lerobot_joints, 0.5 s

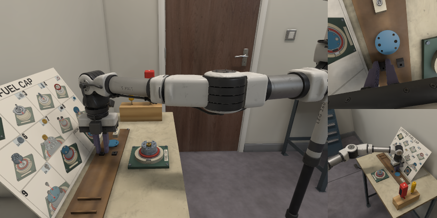R joints -27 91 94 50 87 88 61, 922 20 23, 0 1 -100, -100 -9 0, 16. Torso joints 623. Camera 681 565 385, 6 -93 -37, -100 -6 -1
{"j1.pos": -26.5, "j2.pos": 91.3, "j3.pos": 94.1, "j4.pos": 50.4, "j5.pos": 87.2, "j6.pos": 88.0, "j7.pos": 61.1, "grip.pos": 14, "t1.pos": 622.6}

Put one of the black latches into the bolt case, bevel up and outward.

{"j1.pos": -27.2, "j2.pos": 94.3, "j3.pos": 92.8, "j4.pos": 51.5, "j5.pos": 85.7, "j6.pos": 90.8, "j7.pos": 57.6, "grip.pos": 9, "t1.pos": 622.6}
